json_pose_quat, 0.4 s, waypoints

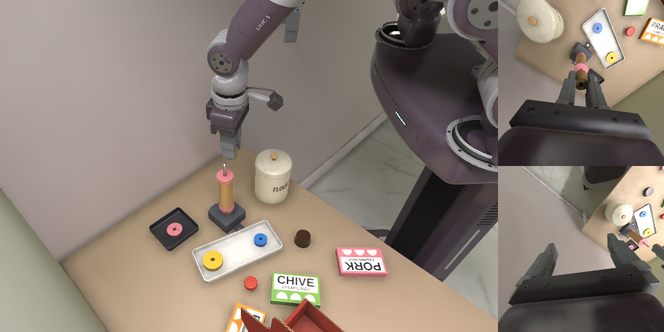R 333 -246 406, 0 0 -100, 0 100 0, 94. L 482 32 265, 0 0 -100, 37 93 0, 23. Base. Camera 488 588 783, -5 -69 -72, -100 6 1
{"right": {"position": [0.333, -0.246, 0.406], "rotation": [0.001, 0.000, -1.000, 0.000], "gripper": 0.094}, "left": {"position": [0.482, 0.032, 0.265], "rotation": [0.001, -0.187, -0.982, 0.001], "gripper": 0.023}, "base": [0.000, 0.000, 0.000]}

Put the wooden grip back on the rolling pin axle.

{"left": {"position": [0.500, 0.028, 0.256], "rotation": [0.000, -0.182, -0.983, -0.001], "gripper": 0.017}}
